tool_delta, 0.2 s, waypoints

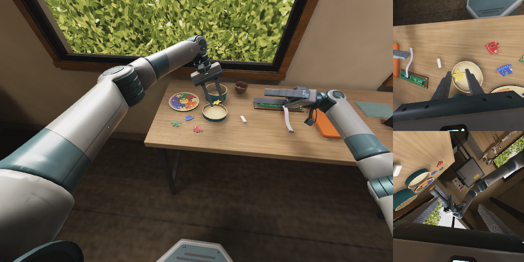R 256 371 516, -99 -1 12, -7 -74 -66, 128. L 97 472 617, 38 91 -16, -92 36 -17, 43. Camera 572, 0 74 67, 100 0 0

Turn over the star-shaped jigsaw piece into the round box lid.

R500500500500500500501 L488506514478489509490
